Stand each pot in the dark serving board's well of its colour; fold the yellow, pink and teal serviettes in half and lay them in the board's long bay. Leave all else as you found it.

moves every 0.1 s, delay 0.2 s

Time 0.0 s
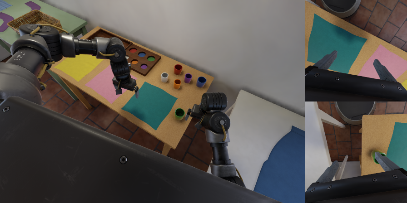C560 R556671318500600500407500536110e560639244 L462669361500600500407500536110e408575348 E521560

hold
B500500502
B500500508
B500500518
B500500527
L498500500 B500500536
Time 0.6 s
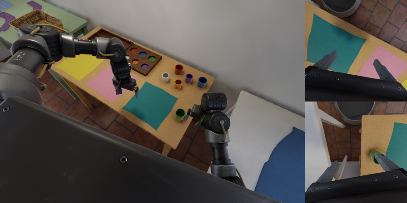C560 R556671318500600500407500536110e559639243 L462669361500600500407500536110e409575348 E521560

B500500543
R499500500 B500500550
R499500500 B500500556
L499500499 B500500563
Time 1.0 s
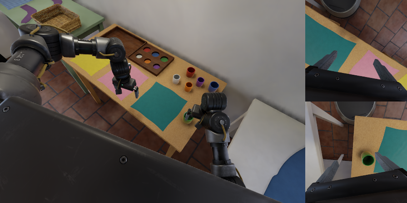C560 R556671318500600500407500536110e560639242 L461669361500600500407500536110e411575349 E521560

B500500570
R499499500 B500500574
B500500577
B500500581
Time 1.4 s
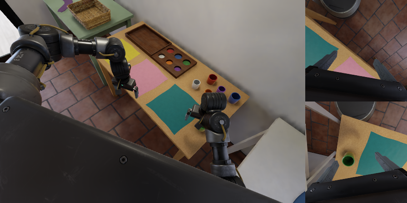C560 R556671318500600500407500536110e560639242 L461669361500600500407500536110e411575350 E521560

B500500583
R500500500 B500500584
B500500584
B500500583
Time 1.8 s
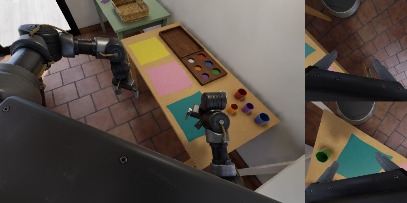C560 R556671318500600500407500536110e560639242 L461669361500600500407500536110e412575350 E521560

B500500582
B500500580
B500500577
B500500571
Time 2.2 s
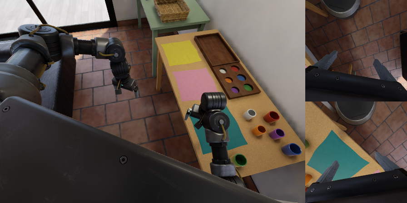C560 R556671318500600500407500536110e560639242 L461669361500600500407500536110e412575350 E521560

B500500566
B500500560
R501500499 B500500555
B500500547
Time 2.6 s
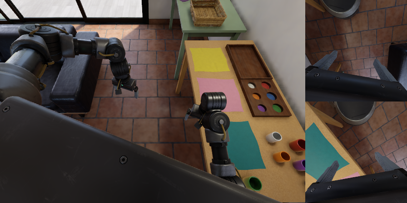C560 R556671318500600500407500536110e560639242 L461669361500600500407500536110e411575350 E521560

B500500538
L502499500 B500500531
B500500523
R502500499 B500500513
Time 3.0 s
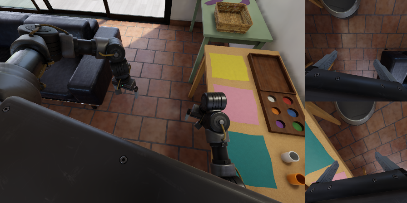C560 R556671318500600500407500536110e560639243 L461669361500600500407500536110e410575349 E521560

L501500500
hold
B502500500
B503500500
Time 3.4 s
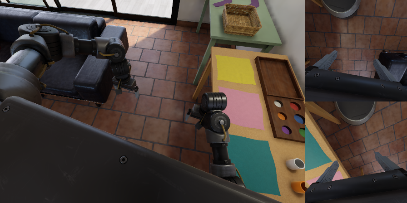C560 R556671318500600500407500536110e560639244 L462669361500600500407500536110e408575348 E521560

B504500500
B505500500
B506500500
B506500500
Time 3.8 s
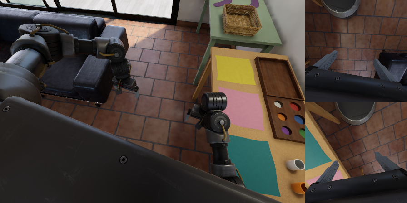C560 R556671318500600500407500536110e560639243 L462669361500600500407500536110e408575348 E521560

B507500500
B508500500
B509500500
B510500500
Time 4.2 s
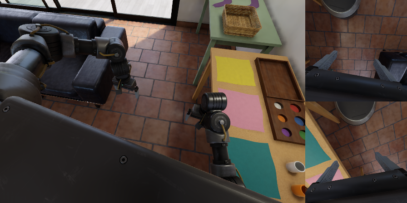C560 R556671318500600500407500536110e560639244 L462669361500600500407500536110e408575348 E521560

B510500500
B510500500
B511500500
B511500500
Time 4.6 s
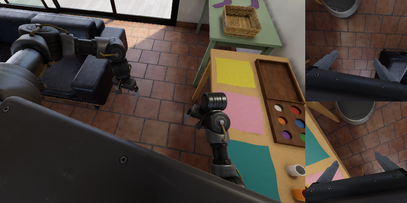C560 R556671318500600500407500536110e560639244 L462669361500600500407500536110e408575348 E521560

B511500499
B511500499
B511500500
B510500500
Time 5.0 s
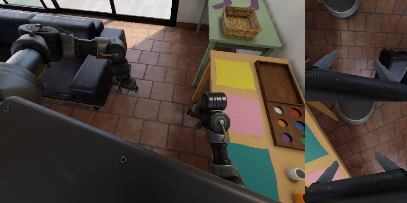C560 R556671318500600500407500536110e560639244 L462669361500600500407500536110e408575348 E521560

B510500500
B510500500
B509500500
B508500500
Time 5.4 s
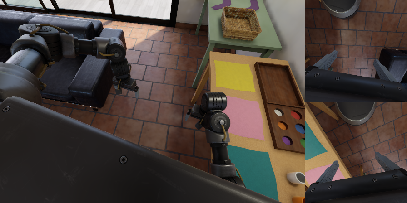C560 R556671318500600500407500536110e559639243 L462669361500600500407500536110e408575347 E521560

B508500500
B507500500
B506500500
B505500500
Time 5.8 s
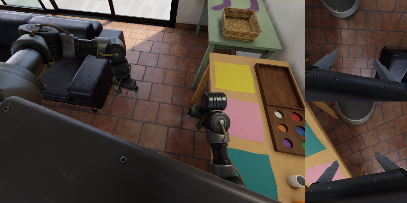C560 R556671318500600500407500536110e559639243 L462669361500600500407500536110e408575348 E521560

B504500500
B503500500
hold
hold
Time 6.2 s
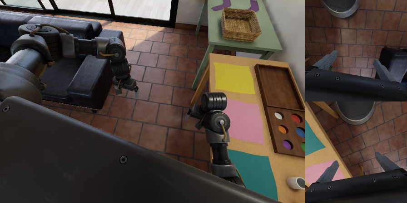C560 R556671318500600500407500536110e560639244 L462669361500600500407500536110e408575348 E521560

hold
hold
hold
hold
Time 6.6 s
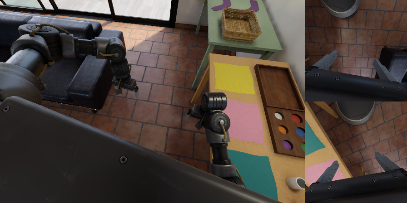C560 R556671318500600500407500536110e560639244 L462669361500600500407500536110e408575348 E521560

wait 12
B500500501
B500500504
B500500509
B500500513
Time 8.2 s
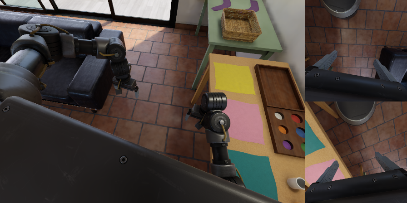C560 R556671318500600500407500536110e560639244 L462669361500600500407500536110e408575348 E521560

B500500515
B500500514
B500500513
B501500512
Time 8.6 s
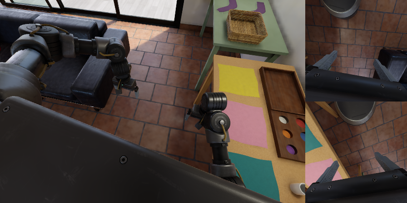C560 R556671318500600500407500536110e560639244 L462669361500600500407500536110e408575348 E521560

hold
hold
hold
hold
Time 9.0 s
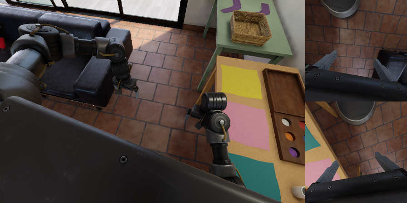C560 R556671318500600500407500536110e560639244 L462669361500600500407500536110e408575348 E521560

hold
hold
B500500500
hold
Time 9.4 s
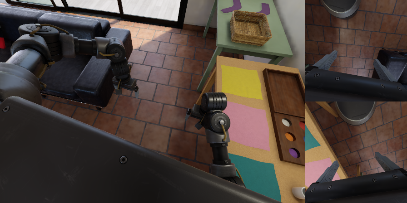C560 R556671318500600500407500536110e560639244 L462669361500600500407500536110e408575348 E521560

hold
hold
hold
hold
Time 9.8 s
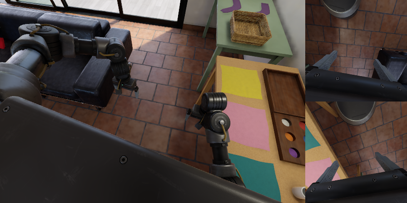C560 R556671318500600500407500536110e560639244 L462669361500600500407500536110e408575348 E521560

hold
hold
hold
hold
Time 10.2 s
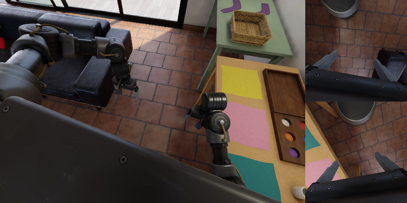C560 R556671318500600500407500536110e560639244 L462669361500600500407500536110e408575348 E521560

hold
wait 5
B493500492
B479500477
L500499499 B461502456
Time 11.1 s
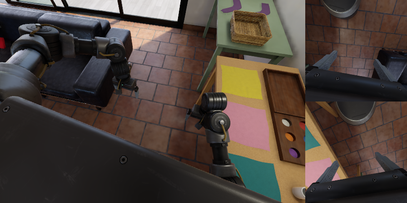C560 R556671318500600500407500536110e560639244 L462669361500600500407500536110e408575348 E521560

R501498493 L502497495 B451503443
L502494491 B453502451
B463501464
B480500480
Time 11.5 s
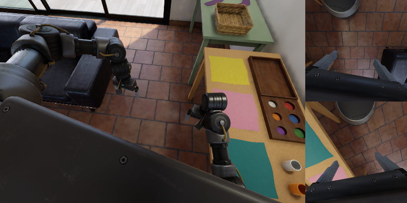C560 R556671316500600499407500536110e560639241 L462670360500600499407500536110e408574345 E521560

R497503510 B495500499
L499506509 B502500516
B502500531
R500499497 L499497496 B501500545
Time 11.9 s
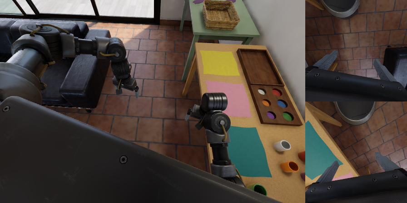C559 R556671318500600501407500536110e560639245 L462669362500600501407500536110e409575350 E521560

R497497495 L497496494 B500500557
L496499497 B499500566
B499500572
B500500575
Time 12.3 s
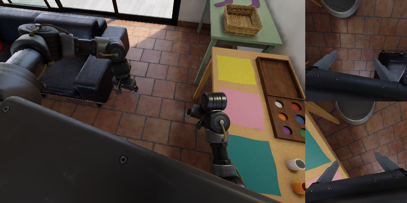C559 R556671319500600500407500536110e560639244 L461668362500600500407500536110e411575351 E521560

B501500574
B500500569
B500500563
B500500554
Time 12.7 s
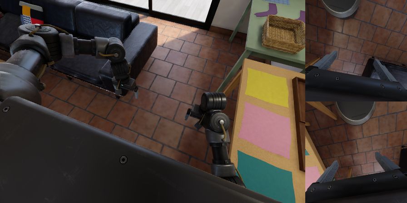C560 R556671318500600500407500536110e560639243 L461669361500600500407500536110e408575347 E521560

B500500540
L502500501 B500500527
hold
R502500499 L503499500 B503500500
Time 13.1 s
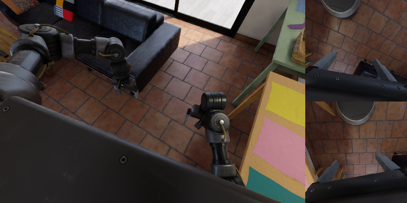C560 R556671318500600500407500536110e560639243 L461669361500600500407500536110e410575348 E521560

R502500499 B508500494
B514500491
B521500487
B527500483
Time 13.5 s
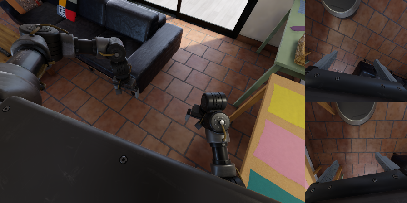C559 R556671318500600500407500536110e560639244 L462669362500600500407500536110e408575348 E521560

B533500480
B538499476
B543499472
R502501500 B548499471
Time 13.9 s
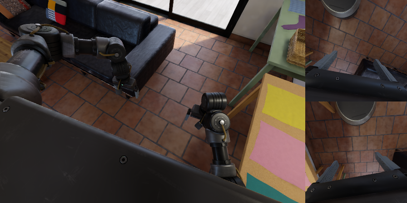C560 R556671318500600500407500536110e559639243 L462669361500600500407500536110e407575346 E521560

L501500500 B554499468
B559498464
B562498461
B565498461
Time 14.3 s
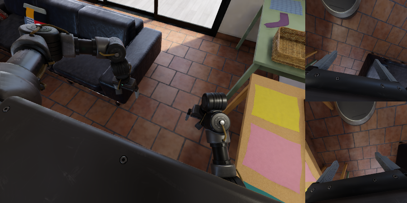C559 R556671318500600500407500536110e559639242 L462669362500600500407500536110e406575344 E521560

B568497460
B570497457
B572497457
B573497457
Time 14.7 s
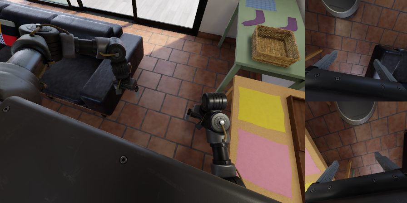C560 R556671318500600500407500536110e558639241 L462669361500600500407500536110e405575343 E521560

L501500500 B575497455
B575497455
B574497456
B574497455
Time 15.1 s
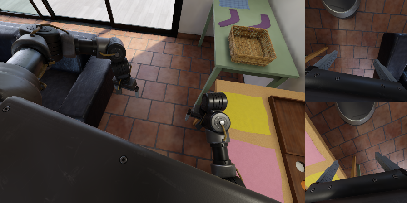C560 R556671318500600500407500536110e560639244 L462669361500600500407500536110e409575348 E521560

B573496455
R501500500 B570497458
B569497460
B565497462
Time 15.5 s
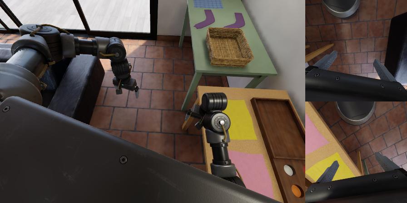C560 R556671318500600500407500536110e558639241 L462669361500600500407500536110e405575342 E521560

B562497462
B559498466
B553498470
B550498470
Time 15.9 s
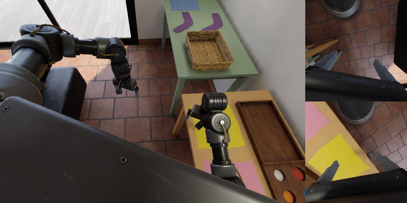C560 R556671317500600500407500536110e558639241 L462669361500600500407500536110e406575344 E521560

B544498474
B539499478
R499499499 B534499481
B528499484
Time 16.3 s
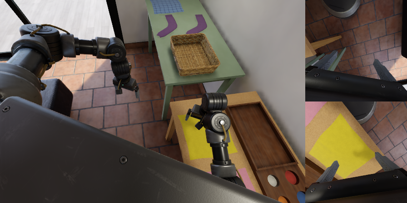C560 R556671317500600500407500536110e559639242 L462669361500600500407500536110e407575345 E521560

L498499499 B521499487
L498499498 B515499491
B509499494
B503499496
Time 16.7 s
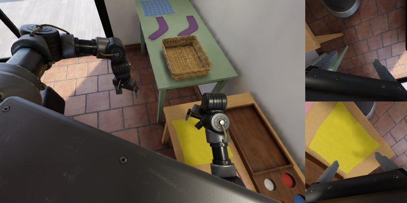C560 R556671317500600500407500536110e559639243 L462669361500600500407500536110e408575347 E521560

B500499490
B500499479
B500499465
L503500501 B500499454
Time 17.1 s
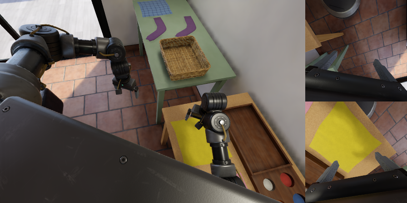C560 R556671318500600500407500536110e560639244 L462669361500600500407500536110e408575347 E521560

R503501500 B500499444
L502499500 B500499438
L501499499 B500499431
B500499426
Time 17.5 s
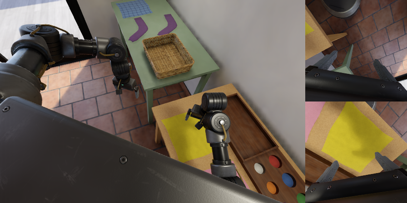C560 R556671318500600500407500536110e559639245 L462669361500600500407500536110e405575346 E521560

L501500500 B499499423
B499499421
B499499422
B500499424
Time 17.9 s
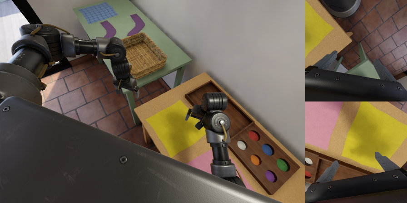C560 R556671318500600500407500536110e559639245 L462669361500600500407500536110e405575345 E521560

B499499430
B499499437
B499499444
B499499453
